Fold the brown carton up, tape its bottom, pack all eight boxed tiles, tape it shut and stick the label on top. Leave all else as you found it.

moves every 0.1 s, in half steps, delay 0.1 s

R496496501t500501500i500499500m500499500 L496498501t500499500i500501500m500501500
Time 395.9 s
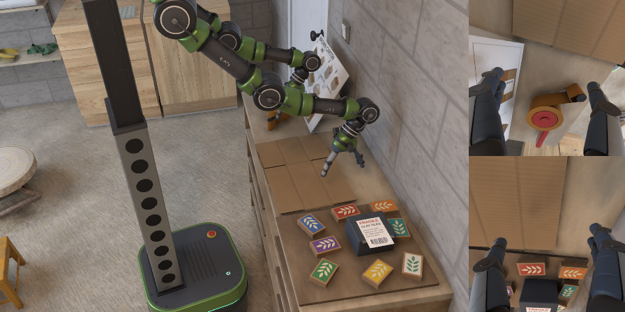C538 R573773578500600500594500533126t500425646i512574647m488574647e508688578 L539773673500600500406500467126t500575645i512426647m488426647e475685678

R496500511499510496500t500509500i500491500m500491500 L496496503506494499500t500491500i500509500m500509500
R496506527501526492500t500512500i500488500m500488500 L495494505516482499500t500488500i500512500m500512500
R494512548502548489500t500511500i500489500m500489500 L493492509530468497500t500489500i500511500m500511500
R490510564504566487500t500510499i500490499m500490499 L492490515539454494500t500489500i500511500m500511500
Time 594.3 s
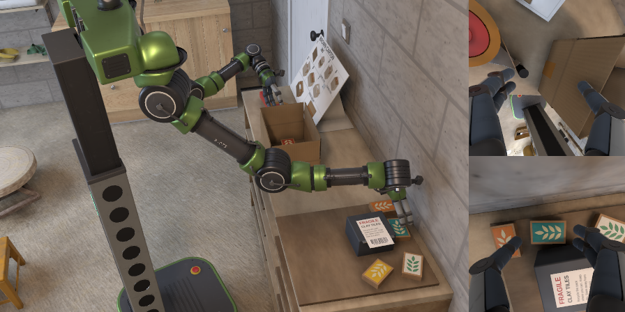C538 R608773520528596497511494401078t500452646i512548647m488548647e508716512 L520760672528587461533453418099t500559645i512442646m488442647e432728653

R480496536452414494500t500501500i500500499m500500499
R482496537450410494500t500509499i500493499m500494499
R484498537449408496500t500498500i500498500m500498500
R488500536449408496500
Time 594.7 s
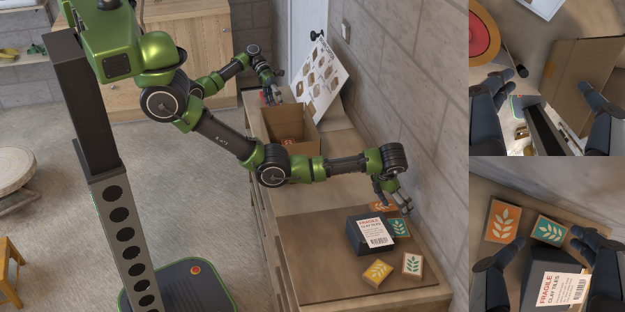C538 R606772525537592488553468422070t500458645i512544647m488545646e508717519 L520761672528587460533453418099t500559645i512442646m488442647e432728653

R494500537451406496500
R498500539453406498500
R501502540455404499500
R503502540458404503500
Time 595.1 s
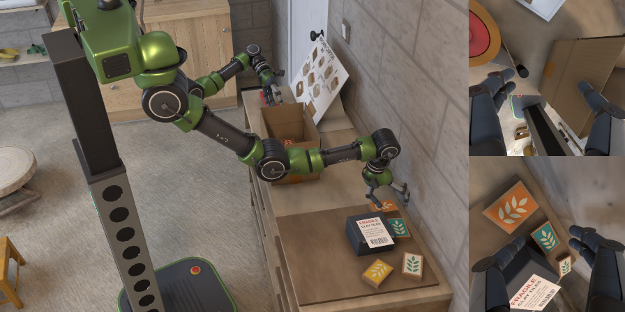C538 R605772531547587485582450473070t500456646i512543647m488543647e507717526 L520761672528587460532453418099t500559645i512442646m488442647e432728653

R503504540460402505500
R505502540463402508500
R502504536465402510500
R499502533466402514500
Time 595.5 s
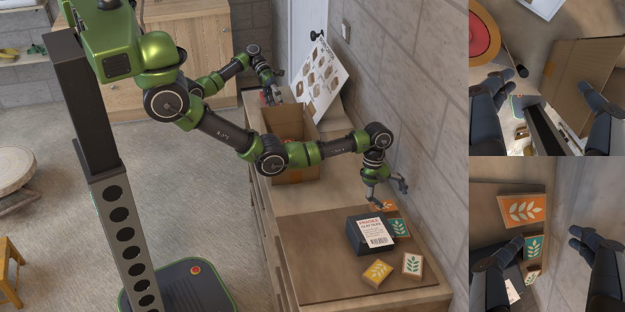C538 R606773538552585493582453533070t500456646i512543647m488543647e506717532 L520761672528587460532453418099t500559645i512442646m488442647e432728653

R497502529466402518500
R494500523467402522500
R490498516467402524500
R489494506468406526500
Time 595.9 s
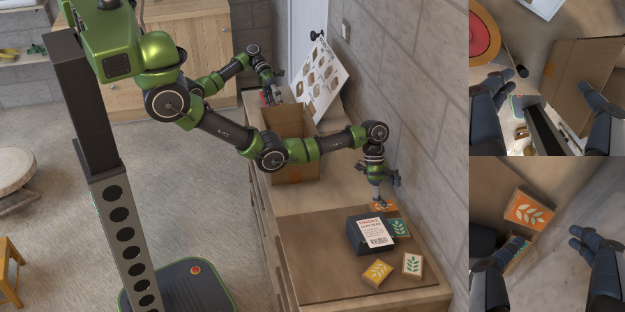C538 R606774544544590505551471581070t500456646i512543647m488543647e506716535 L520761672528587460532453418099t500559645i512442646m488442647e432728653

R485492496466410530500
R486490490470420527500
R488490490476436524500
R490492491483456517500
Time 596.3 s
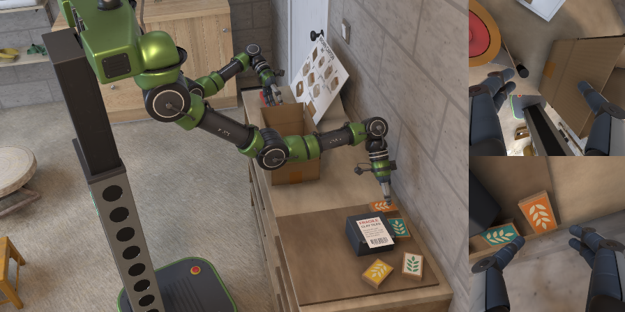C538 R604773544526596506504493600070t500456646i512543647m488543647e506715537 L520761672528587460532453418099t500559645i512442646m488442647e432728653

hold
R495498497496490503500
hold
hold
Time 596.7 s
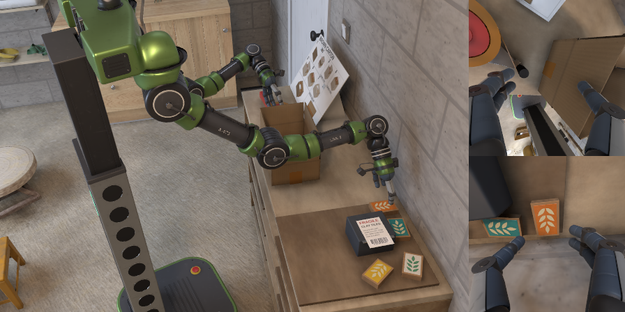C538 R603773543517598503485500599070t500456646i512543647m488543647e507715537 L520761672528587460532453418099t500559645i512442646m488442647e432728653

R498498498
R498502498t500503500i500498500m500498500
R498520500t500504500i500497500m500497500
R498542502t500502500i500498500m500498500
R498564502t500504500i500497500m500497500
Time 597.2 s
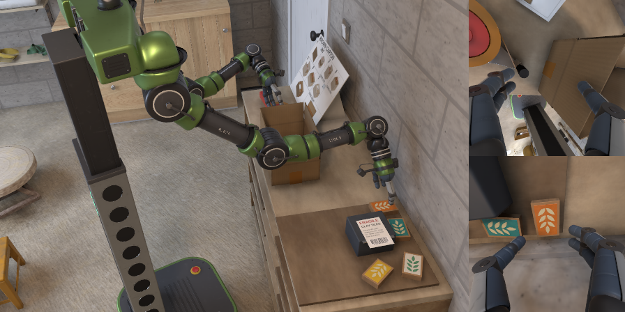C538 R603774543518598503485500599067t500458646i512541647m488542647e507715537 L520761672528587460532453418099t500559645i512442646m488442647e432728653

R498576502t500500499i500500499m500499500
R498570500t500499500
R498556500t500504500i500496500m500496500
R498534498i500495500m500495499
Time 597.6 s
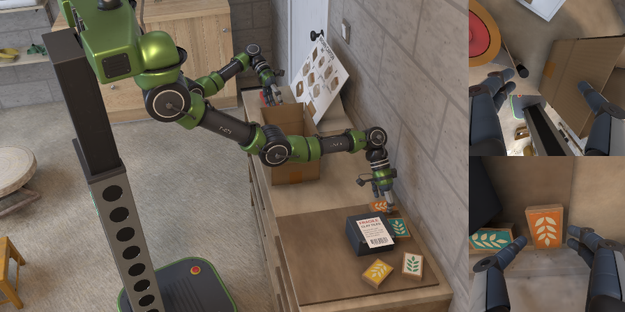C538 R603786544517598503485500599063t500459645i512540646m488540647e509713538 L520761672528587460533453418099t500559645i512442646m488442647e432728653

Rt500505500m500495500
Rt500505500i500495500m500495500
Rt500501500i500499500m500499500
Rt500506499i500496500m500496500
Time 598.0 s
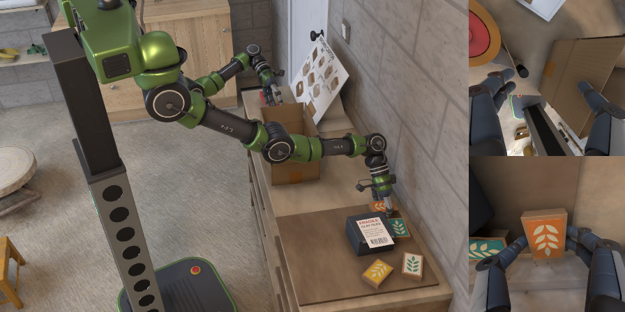C538 R604790544518598503485500599054t500464646i512535646m488535647e510711538 L520761672528587460532453418099t500559645i512442646m488442647e432728653

Rt500513497i500490498m500490498
Rt500519495i500486497m500486497
R496494499t500516496m500487497
R496474499i500487498m500487498
R496448501t500514497
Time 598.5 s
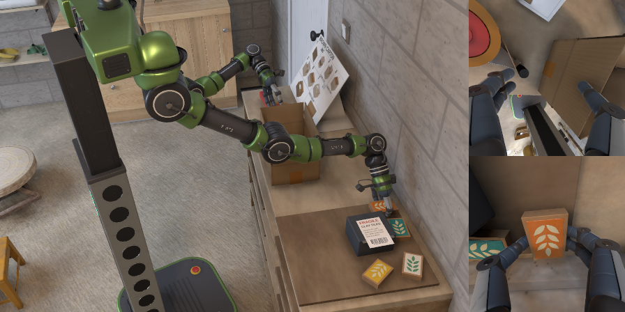C538 R604790544517598503485500599050t500466645i512534646m488534646e510711538 L520761672528587460533453418099t500559645i512442646m488442647e432728653

R492418511498496500500i500488498m500488498
R484398527497488505500t500513498
R468400566493474509500t500512498i500489498m500489498
R454412603490460514500
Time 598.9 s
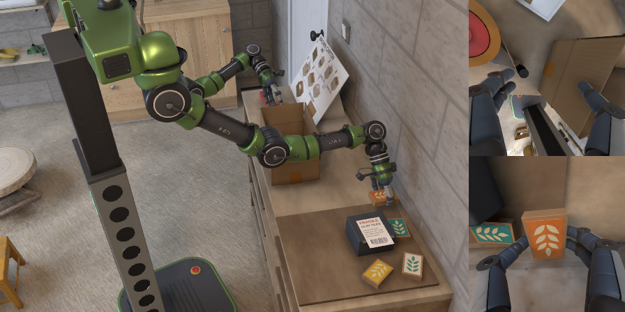C538 R602777546516599503481501598051t500466645i512534646m488534646e507715538 L520761672528587460532453418099t500559645i512442646m488442647e432728653

R444422627488452514500
R441424635490450512500
R441420633493450507500
R438418630497452505500t500512498i500490499
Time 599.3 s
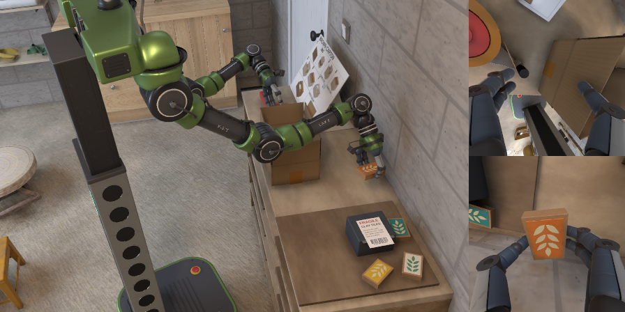C538 R593763567509600500455504589051t500466645i512534646m488534646e502716546 L520761672528587460533453418099t500559645i512442646m488442647e432728653

R434418626500452502500
R429418625502454500500
R423422624504454499500
R417426623506452499500
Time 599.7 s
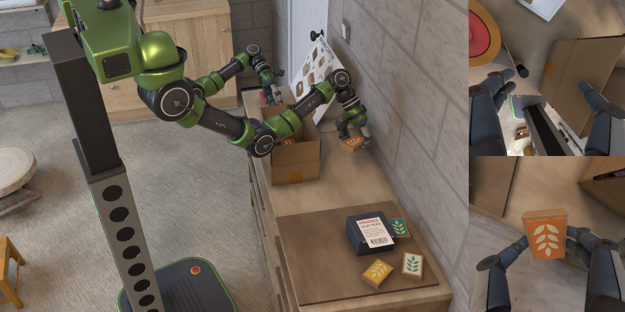C538 R583750589508600501432504573051t500466645i512534647m488534646e497717555 L520761672528587460532453418099t500559645i512442646m488442647e432728653

R410434620508450499500
R404440617508448499500
R393450615508444499500
R386460610510442498500
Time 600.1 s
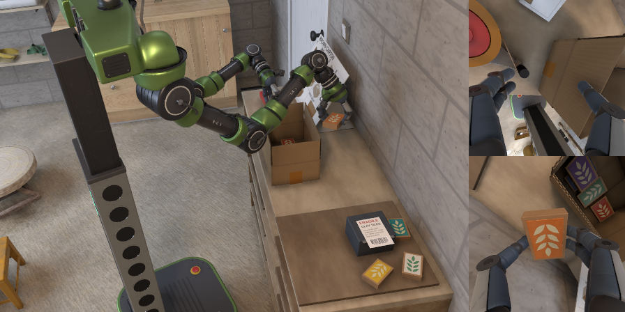C538 R568739610508599507414503551051t500466645i512534647m488534646e490719562 L520761672528587460532453418099t500559645i512442646m488442647e432728653

R380476607510438498500
R377490601508438501500
R379504591508440501500
R385514578507444503500
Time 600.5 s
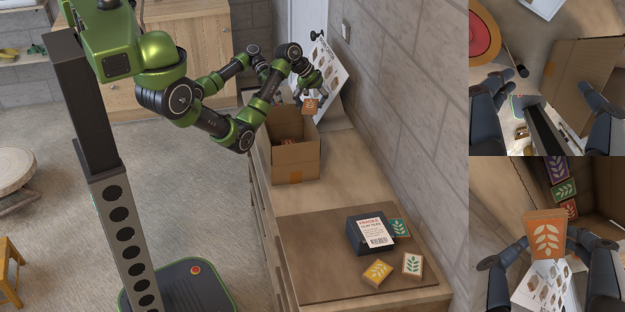C538 R547735629504599514401502517051t500466645i512534647m488534646e480722566 L520761672528587460532452418099t500559645i512442646m488442647e432728653

R405518560505454503500
R428516542505466503500
R457508523502480502500
R479504509502490502500
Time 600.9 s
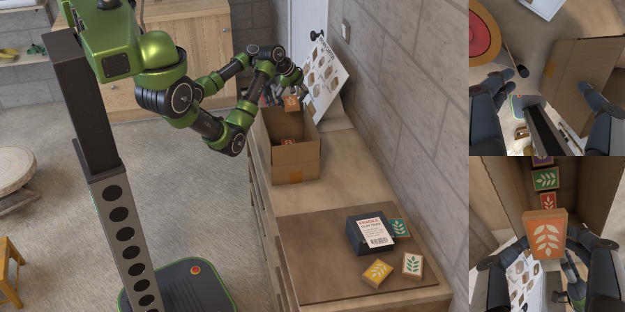C538 R532738640499599517400501491051t500466645i512534647m488534646e472726567 L520761672528587460532452418099t500559645i512442646m488442647e432728653

hold
hold
hold
hold
hold
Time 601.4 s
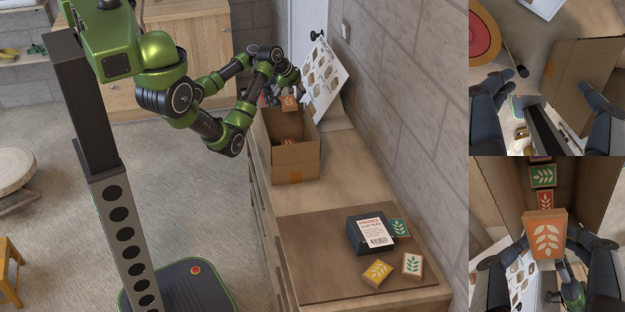C538 R531738641498598517401500489051t500466645i512534647m488534646e471726567 L520761672528587460532452418099t500559645i512442646m488442647e432728653

R501498494
hold
R501498494
hold
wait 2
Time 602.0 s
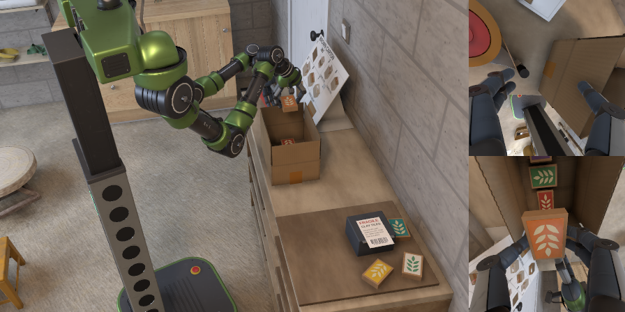C538 R531738640498598517401500489051t500466645i512534647m488534646e472726566 L520761672528587460532452418099t500559645i512442646m488442647e432728653

R499518496
R500540498
R500574498
R500598498
R498620498
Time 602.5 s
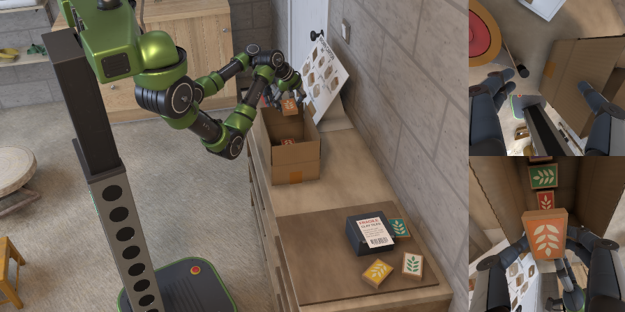C538 R531744640498598517401500489051t500466645i512534647m488534646e470728565 L520761672528587460532452418099t500559645i512442646m488442647e432728653

R498630498
R498630498t500511498i500490498m500490498
R500624498
R500604498
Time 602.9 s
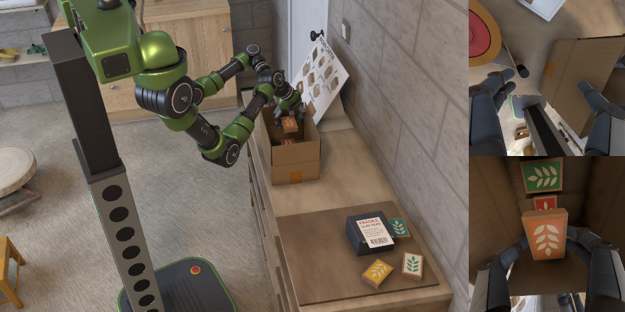C538 R531766641498599517401500489051t500466645i512534647m488534646e467732560 L520761672528587460532453418099t500559645i512442646m488442647e432728653

R499584496
R499562496
R499546496t500508499i500492499m500493499
R498528498t500503500i500497500m500497500
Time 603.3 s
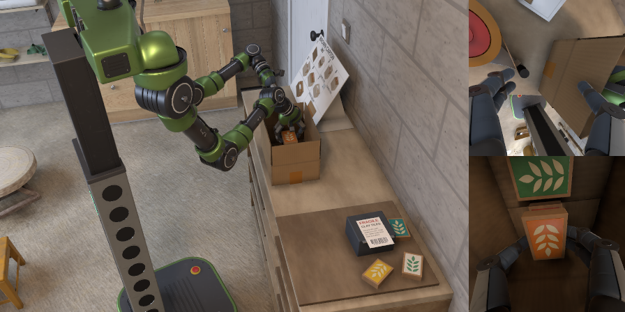C538 R531782641498599517401500489051t500466645i512534646m488534646e466733558 L520761672528587460532453418099t500559645i512442646m488442647e432728653

Rt500499500i500501500m500501500
Rt500498500i500502500m500502500
Rt500497500i500503500m500503500
R499498496
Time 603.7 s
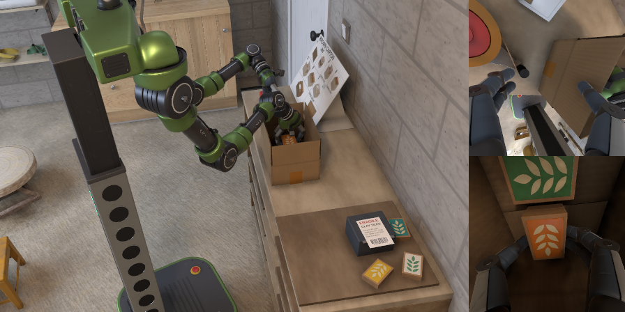C538 R531785641498598517401500489054t500464645i512535647m488535647e465734557 L520761672528587460532452418099t500559645i512442646m488442647e432728653

Rm500502500
R499498496500502500500t500499500
R500494498t500496500i500504500m500504500
R500476498t500495500i500505500m500505500
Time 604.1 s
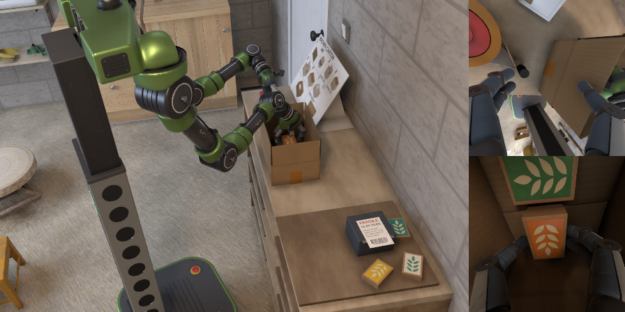C538 R531785641498598517401500489058t500462645i512537647m488537647e465734557 L520761672528587460532452418099t500559645i512442646m488442647e432728653

R500450498m500504500
R498414498
R497386496
R498364498
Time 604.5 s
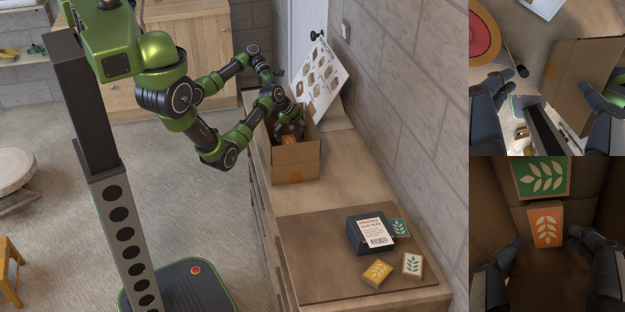C538 R531776641499598518401500490067t500457645i512542647m488542647e466733558 L520761672528587460532452418099t500559645i512442646m488442647e432728653

R498354498
R498354498
R497362496
R499386496
